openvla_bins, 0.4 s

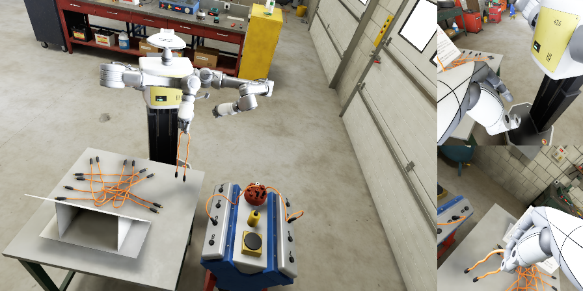R -159 -70 1264, -14 74 66, -13 64 -75, 0, tips 18 44 124, 19 58 125, 7 49 68, -11 47 60. L -1 -194 1506, -26 17 95, 95 -12 28, 15, tips 15 -29 134, 16 -73 135, 7 -46 80, -11 -44 71. Base. Camera 1200, 14 -73 -66

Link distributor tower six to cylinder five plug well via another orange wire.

121 158 138 128 128 128 0 128 128 128 128 128 128 128 128 128 128 128 128 128 128 128 128 128 128 37 128 128 128 128 128 128 128 128 128 128 128 128 128 128 128
